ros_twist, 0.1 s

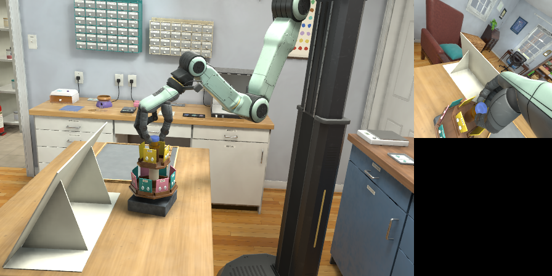R 590 255 247, 0 1 -100, 98 18 0, 22, tips 18 34 148, 31 75 150, 8 75 150, -13 52 67. Base. Camera 639 1329 601, -19 -93 -31, -98 18 6

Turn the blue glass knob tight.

twist: {linear: {x: 0.005, y: 0.002, z: 0.000}, angular: {x: 0.01, y: -0.01, z: -0.73}}
gripper: {position: 0.007}
thumb: {thumb_x: 0.000, thumb_y: 0.000, thumb_z: 0.000}
index: {index_x: 0.000, index_y: 0.000, index_z: 0.000}
middle: {middle_x: 0.000, middle_y: 0.000, middle_z: 0.000}
ring: {ring_x: 0.000, ring_y: 0.000, ring_z: 0.000}
cmd_vel: {linear: {x: 0.000, y: 0.000}, angular: {z: 0.00}}
